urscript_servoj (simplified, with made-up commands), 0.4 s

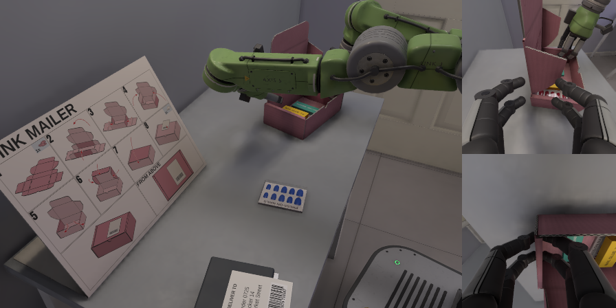R joints -16 -24 62 66 32 -111 -37, 490 -99 46, 22 -2 -97, 3 100 -1, 3, tips 18 -9 146, 18 10 146, -18 10 145, -18 -9 146. L joints 17 8 64 11 95 -118 28, 571 129 124, 7 -84 -54, -100 -9 0, 48, tips 18 33 147, 18 -31 147, -18 -31 147, -18 30 146. Torso joints 714. Base. Camera 62 924 612, 50 -62 -60, -78 -63 0
right: servoj([-0.2850, -0.4250, 1.0807, 1.1489, 0.5501, -1.9421, -0.6393])
right: rq_move(249)
right: set_thumb([0.018, -0.009, 0.146])
right: set_index([0.018, 0.010, 0.146])
right: set_middle([-0.018, 0.010, 0.145])
right: set_ring([-0.018, -0.009, 0.146])
left: servoj([0.2909, 0.1311, 1.1188, 0.1991, 1.6664, -2.0607, 0.4804])
left: rq_move(158)
left: set_thumb([0.018, 0.033, 0.147])
left: set_index([0.018, -0.031, 0.147])
left: set_middle([-0.018, -0.031, 0.147])
left: set_ring([-0.018, 0.030, 0.146])
set_torso([0.714])
set_base([0.000, 0.000, 0.0000])

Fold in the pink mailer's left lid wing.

right: servoj([-0.1882, -0.4618, 1.0741, 1.1756, 0.6728, -1.8645, -0.7707])
right: rq_move(255)
right: set_thumb([0.018, 0.015, 0.132])
right: set_index([0.018, -0.024, 0.124])
right: set_middle([-0.018, -0.023, 0.126])
right: set_ring([-0.018, 0.025, 0.124])
left: servoj([0.3462, -0.0389, 1.2855, 0.3104, 1.6907, -2.2323, 0.6062])
left: rq_move(163)
left: set_thumb([0.018, 0.031, 0.147])
left: set_index([0.018, -0.030, 0.146])
set_torso([0.720])
set_base([0.000, 0.000, 0.0001])
